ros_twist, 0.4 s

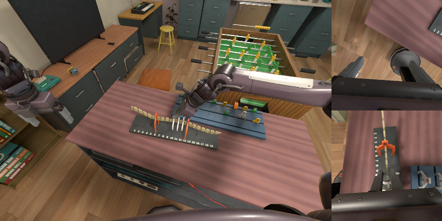R 533 -101 160, 17 50 -85, 94 -33 0, 17. L 471 367 266, 0 0 -100, 0 -100 0, 110. Base. Head -7 50. Camera 133 -8 676, 64 -7 -77, -11 -99 0

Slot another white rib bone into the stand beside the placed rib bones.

right_twist: {linear: {x: 0.000, y: -0.002, z: -0.025}, angular: {x: 0.00, y: 0.00, z: 0.00}}
right_gripper: {position: 0.000}
left_twist: {linear: {x: 0.000, y: 0.000, z: 0.000}, angular: {x: 0.00, y: 0.00, z: 0.00}}
left_gripper: {position: 0.110}
cmd_vel: {linear: {x: 0.000, y: 0.000}, angular: {z: 0.000}}
head: {pan: 0.00, tilt: 0.00}
